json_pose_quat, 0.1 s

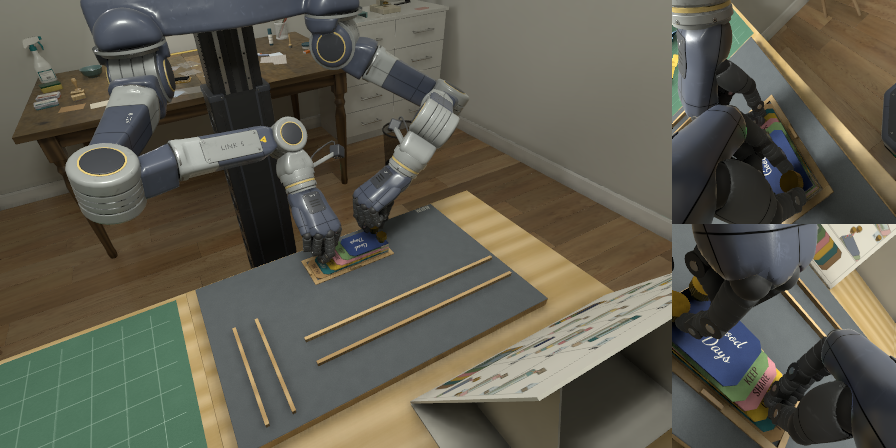R 410 3 45, 0 -10 -99, 99 14 -1, 0, tips 15 41 124, 23 48 125, 6 49 125, -10 43 58, -21 41 52. L 400 122 64, 0 1 -100, 12 99 0, 7, tips 17 -31 124, 16 -60 125, 7 -45 63, -11 -43 56, -22 -42 51. Base. Camera 955 -198 571, -73 31 -61, 44 90 -6
{"right": {"position": [0.410, 0.003, 0.045], "rotation": [0.034, 0.654, 0.754, -0.038], "gripper": 0.000, "thumb": [0.015, 0.041, 0.124], "index": [0.023, 0.048, 0.125], "middle": [0.006, 0.049, 0.125], "ring": [-0.010, 0.043, 0.058], "little": [-0.021, 0.041, 0.052]}, "left": {"position": [0.400, 0.122, 0.064], "rotation": [0.002, -0.062, -0.998, -0.002], "gripper": 0.007, "thumb": [0.017, -0.031, 0.124], "index": [0.016, -0.060, 0.125], "middle": [0.007, -0.045, 0.063], "ring": [-0.011, -0.043, 0.056], "little": [-0.022, -0.042, 0.051]}, "base": [0.000, 0.000, 0.000]}

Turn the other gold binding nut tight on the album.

{"right": {"position": [0.409, 0.002, 0.039], "rotation": [0.035, 0.654, 0.755, -0.042], "thumb": [0.016, 0.047, 0.122], "index": [0.023, 0.047, 0.124], "middle": [0.006, 0.047, 0.124], "ring": [-0.010, 0.043, 0.057]}, "left": {"position": [0.399, 0.122, 0.063], "rotation": [0.004, -0.071, -0.997, -0.003], "gripper": 0.000, "thumb": [0.015, -0.060, 0.112], "index": [0.022, -0.030, 0.110]}}
